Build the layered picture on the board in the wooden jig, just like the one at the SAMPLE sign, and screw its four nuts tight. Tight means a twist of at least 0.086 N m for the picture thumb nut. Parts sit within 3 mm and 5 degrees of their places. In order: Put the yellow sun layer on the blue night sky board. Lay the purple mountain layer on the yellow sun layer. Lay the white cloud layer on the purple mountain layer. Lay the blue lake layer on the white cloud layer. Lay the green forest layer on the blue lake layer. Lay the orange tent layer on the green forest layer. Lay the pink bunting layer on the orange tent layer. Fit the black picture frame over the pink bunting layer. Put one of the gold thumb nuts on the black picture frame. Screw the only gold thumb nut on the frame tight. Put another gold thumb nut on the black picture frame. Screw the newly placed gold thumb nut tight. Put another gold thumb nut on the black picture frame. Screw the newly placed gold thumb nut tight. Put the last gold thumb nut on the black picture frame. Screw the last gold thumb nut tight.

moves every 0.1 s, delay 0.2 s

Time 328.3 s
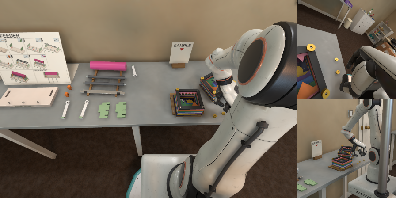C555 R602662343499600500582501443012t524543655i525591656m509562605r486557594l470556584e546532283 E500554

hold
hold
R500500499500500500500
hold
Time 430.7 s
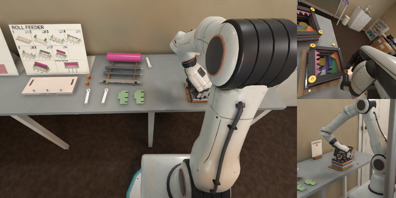C555 R565653367499600500589501455006t524546654i526586656m509561605r486557593l469556584e537533287 E500554

R502498499501448499500t501503499i500497499m500500499r500500499l500500499
R502498499501452499500t501503500i500498500m500500501r499500500l501500500
R502499500501458500500t500504501i500496501r500500501
R502499500502465500500t500503501i500496501r500500501l500500501
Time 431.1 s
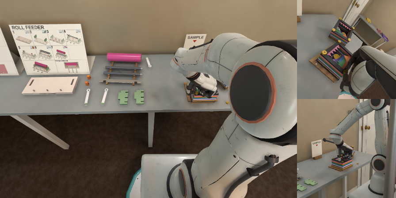C555 R566653367500600499594500535004t525548654i526585656m509561604r486557593l470555584e539529265 E500554

R501498501502480500500t499503500
Rt500502498i501497498m500501499r500500498l500500499
R500500499501510500500m500501497r500501496l501501497
R500500498501523500500t501504499i501496498m500500496l501501497
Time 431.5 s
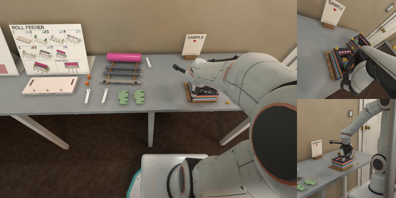C555 R566653367500600499571500570000t524550655i525583657m509561605r486557594l469555585e539529257 E500554

R499500499501533500500t501504499m500500496r500501497l500501497
R498500499500542500500m500500497r500500497l500500498
R498501500499546500500t501504498i500496499m500500497l500500498
R498501500499548500500t501505498i500495498r500501497l501500498
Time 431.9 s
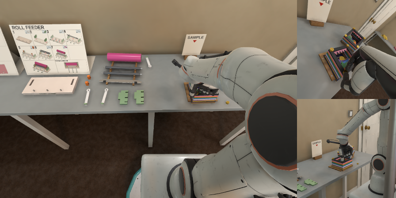C555 R566653366500600502596499529000t524551654i526582656m509562600r486558589l469557581e539529267 E500554

R498501500499549501500t502506498m500500497
R498502501499550501500t503507497i501494497r500501497l500501498
R498502501499549501500t503507497i501493497m500501497l500501498
R499502501499548501500i501494498r500501498
